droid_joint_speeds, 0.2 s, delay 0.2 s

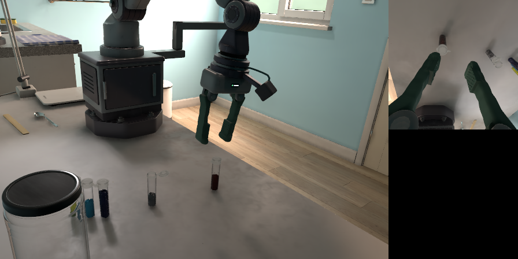R joints -2 50 92 -9 43 12, 444 -11 135, -8 -11 -99, -6 -99 12, 40. Camera 868 -379 371, -74 55 -38, 58 81 4

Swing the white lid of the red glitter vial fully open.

[-0.07, 0.06, -0.04, -0.10, 0.04, 0.09, 0.60]
